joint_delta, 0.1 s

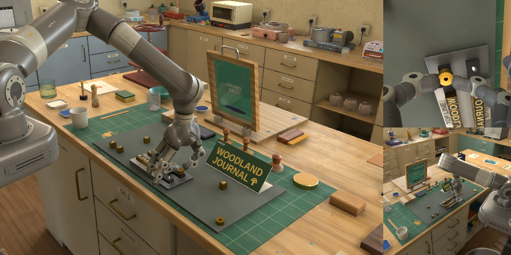R joints -25 69 -62 111 57 72 110, 515 -181 46, -3 5 -100, -89 45 5, 16, tips 0 -22 158, 30 95 176, 0 17 160, -30 94 176. Torso joints 878. Base. Camera -332 -832 693, 74 53 -42, 59 -81 2

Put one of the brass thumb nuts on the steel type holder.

R495486490505484506503509t500494500i500505498m500507500r500505497 B500500500
